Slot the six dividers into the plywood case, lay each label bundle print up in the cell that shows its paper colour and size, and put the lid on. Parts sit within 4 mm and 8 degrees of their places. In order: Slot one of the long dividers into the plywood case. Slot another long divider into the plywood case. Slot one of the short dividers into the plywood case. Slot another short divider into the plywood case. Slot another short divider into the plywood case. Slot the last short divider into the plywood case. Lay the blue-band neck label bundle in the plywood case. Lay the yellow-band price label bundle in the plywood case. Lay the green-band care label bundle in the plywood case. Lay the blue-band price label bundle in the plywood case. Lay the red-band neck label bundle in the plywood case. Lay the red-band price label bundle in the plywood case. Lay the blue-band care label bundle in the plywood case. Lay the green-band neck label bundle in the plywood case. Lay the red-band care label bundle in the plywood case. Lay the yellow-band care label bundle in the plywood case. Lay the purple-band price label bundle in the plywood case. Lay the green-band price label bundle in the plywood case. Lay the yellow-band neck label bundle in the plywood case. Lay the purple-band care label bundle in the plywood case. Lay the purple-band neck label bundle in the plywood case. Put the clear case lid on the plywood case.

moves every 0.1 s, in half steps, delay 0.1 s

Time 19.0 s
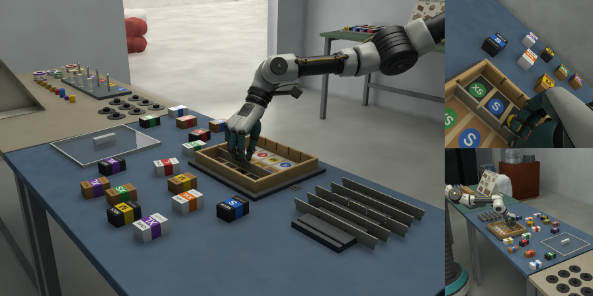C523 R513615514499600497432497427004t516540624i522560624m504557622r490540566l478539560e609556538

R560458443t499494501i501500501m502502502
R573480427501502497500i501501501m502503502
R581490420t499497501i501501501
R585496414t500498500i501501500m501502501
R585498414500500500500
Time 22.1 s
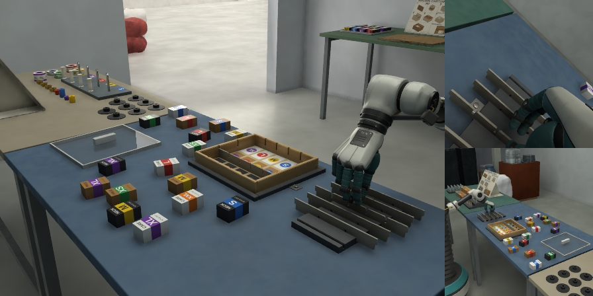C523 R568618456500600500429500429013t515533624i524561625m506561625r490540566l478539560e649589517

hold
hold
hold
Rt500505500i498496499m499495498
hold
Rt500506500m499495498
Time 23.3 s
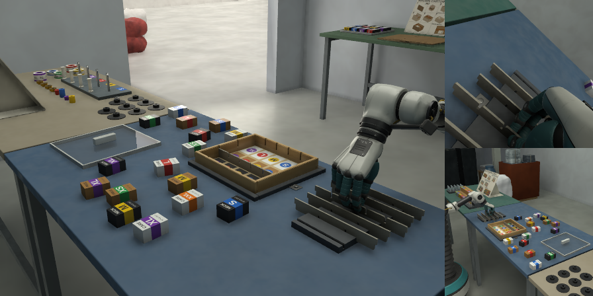C523 R569621456500600500429499429000t516541624i521556624m504554622r490540566l478539560e650590517

Rt501512495
Rm501495497
hold
hold
R499462503
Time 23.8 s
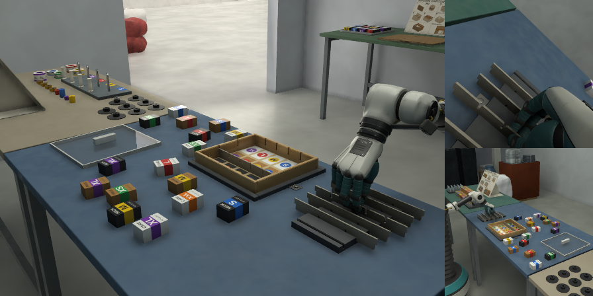C523 R569621456500600500429499429000t516541624i521555624m505554622r490540566l478539560e650590517

R494428511
R474422538501502502500
R458446570503502501500
R443470592503500501500
R440486600503500501500
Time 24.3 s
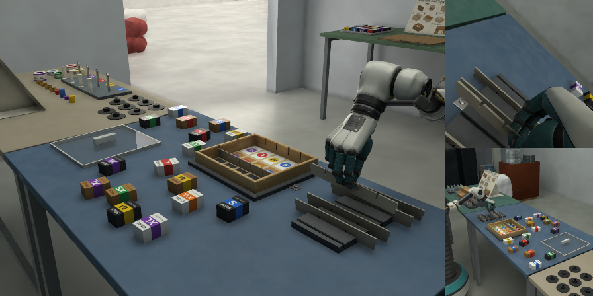C523 R564609463499600500429499430000t516541624i521556624m505553622r490540566l478539560e641585526

R436496601501500504500
R437496599501500504500
R437496599503500503500
R437496599
R437498599501500504500
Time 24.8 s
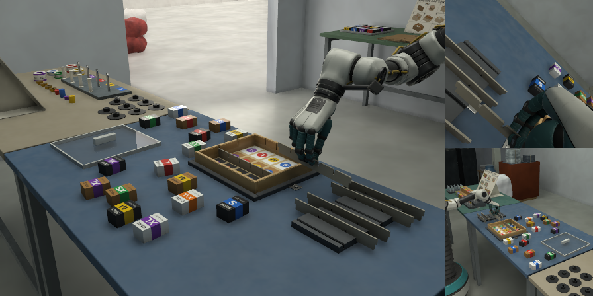C523 R547607491497600503429500430000t516541624i521556624m505553622r490540566l478539560e627561558

R438496601501500504500
R438496601503500503500
R437496599503500503500
R444502588
R455504573
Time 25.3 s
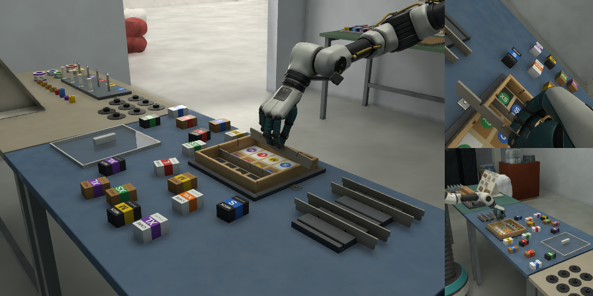C523 R531608516495600504429499429000t516541624i521556624m505553622r490540566l478539560e621546565

R475504542501500502500
R493500515
hold
hold
hold
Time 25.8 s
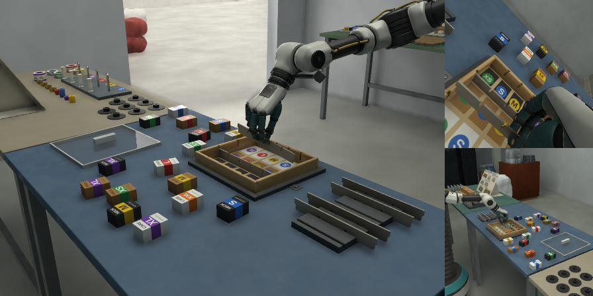C523 R526609524494600504429499429000t516541624i521556624m505553622r490540566l478539560e620545564

R503504501502496499500
R503512501501492497500
R504514499
R504514499
R504512499500498500500
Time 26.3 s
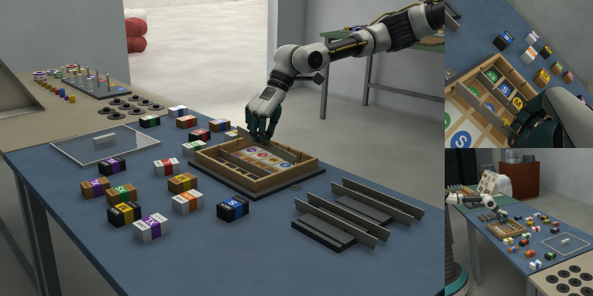C523 R526611524495600505432500427000t516541624i521556624m505553622r490540566l478539560e620548562

R504512500
R504512499
R503514497
R503512497497500499500
R503506497495500498500
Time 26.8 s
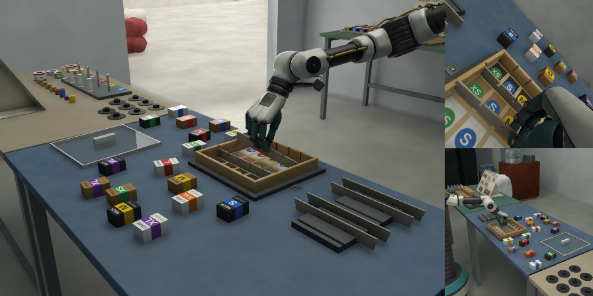C523 R526616524495600504432500426000t516541624i521556624m505553622r490540566l478539560e620552560

R504502499495500498500
R504502500497502497500
R502504499496500495500
R502504499496500495500
R500506500497500497500
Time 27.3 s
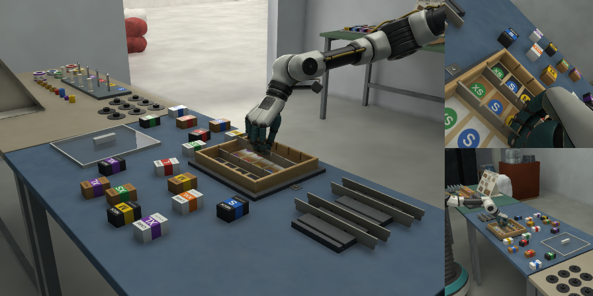C523 R526618524498600500432499426000t516541624i521556624m505553622r490540566l478539560e619553558

R502508499497500499500
R502510499497500499500
R503508501
R503504501
hold
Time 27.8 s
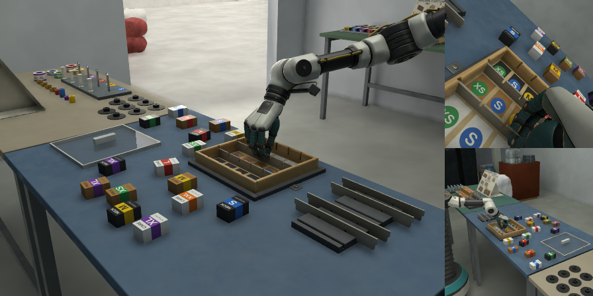C523 R526621524500600498432498426000t516541624i521556624m505553622r490540566l478539560e619554556

hold
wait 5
R502492499t500506498i500497499m500498499
R502490499t500499500i500499500m500499500
R504488499t500498500i500502500m500502500
R506484498t500497500i500503500m500503500
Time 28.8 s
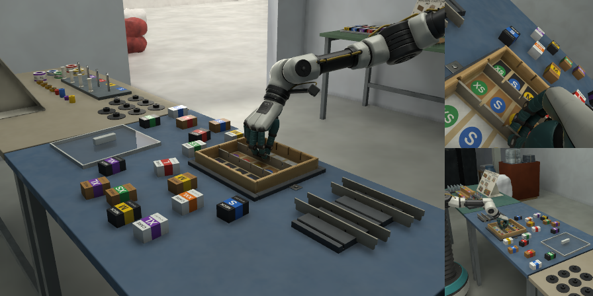C523 R526620524500600498432498426000t516540624i522556624m505554622r490540566l478539560e619554556

R507456491
R513432478t500499500
R528436444t499496500i501500500m501501501
R544460413500502500500t499496500i501501501m501503502
R554482394t499496500i502501501m501503502
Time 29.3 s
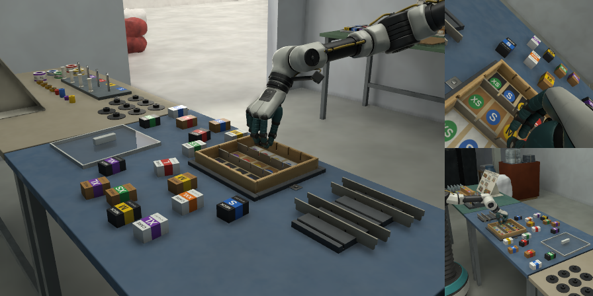C523 R529610517499600498432498427006t516536624i522559624m505557623r490540566l478539560e620548563

R554492389500502500500i501502501m501503502
R553498388502502499500t500498500
R553496388m500502501
R553496388500502500500
R552498390
